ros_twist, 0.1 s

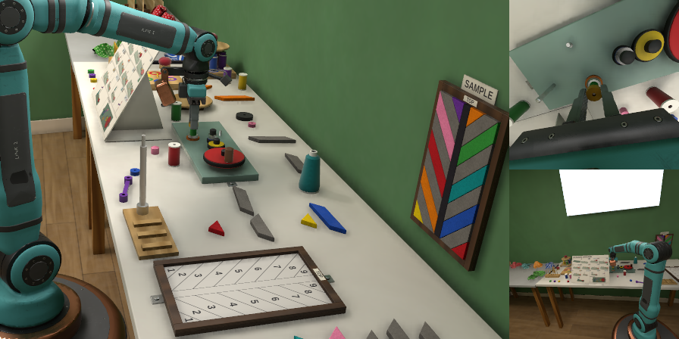R 574 66 68, 0 1 -100, -43 -90 -1, 25. Base. Camera -342 -1340 690, 58 71 -41, 79 -60 8

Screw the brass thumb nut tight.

twist: {linear: {x: 0.002, y: -0.003, z: 0.000}, angular: {x: 0.00, y: 0.00, z: -1.99}}
gripper: {position: 0.000}
cmd_vel: {linear: {x: 0.000, y: 0.000}, angular: {z: 0.00}}
